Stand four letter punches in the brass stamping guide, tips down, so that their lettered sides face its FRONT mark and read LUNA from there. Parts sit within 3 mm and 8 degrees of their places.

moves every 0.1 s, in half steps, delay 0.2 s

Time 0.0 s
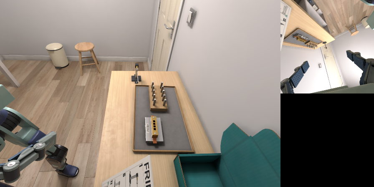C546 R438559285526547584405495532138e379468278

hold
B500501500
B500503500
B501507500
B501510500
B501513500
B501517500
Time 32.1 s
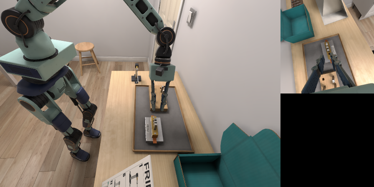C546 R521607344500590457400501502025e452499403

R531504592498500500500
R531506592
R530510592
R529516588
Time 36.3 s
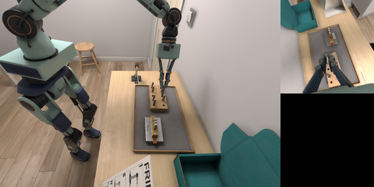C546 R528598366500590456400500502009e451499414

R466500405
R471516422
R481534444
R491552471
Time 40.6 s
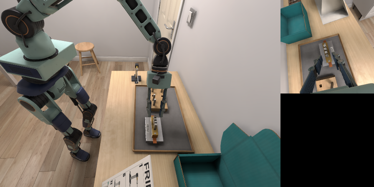C546 R518614339500590455400501502041e455502401

R460430516
R460440516498500502500
R468456514
R478470510
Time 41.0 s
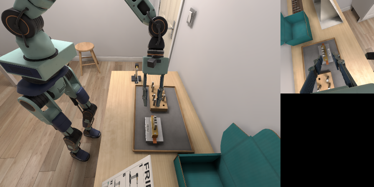C546 R511598341500590456400501501041e446490404

R485482505
R494492501
R498498500500500500500
hold
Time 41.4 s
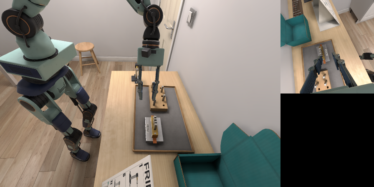C546 R507592343500589455400500501041e440483406

R500500500
hold
hold
hold
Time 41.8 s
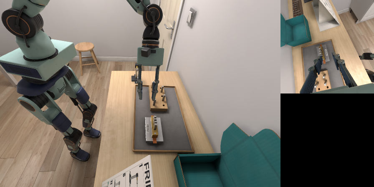C546 R507592343500589455400500501041e440483406

hold
hold
hold
hold
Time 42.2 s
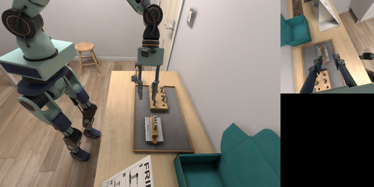C546 R507592343500589455400500501041e440483406

hold
hold
hold
hold
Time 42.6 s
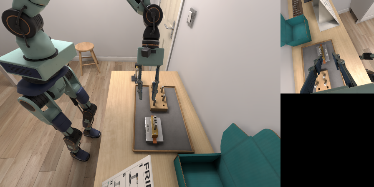C546 R507592343500589455400500501041e440483406

done
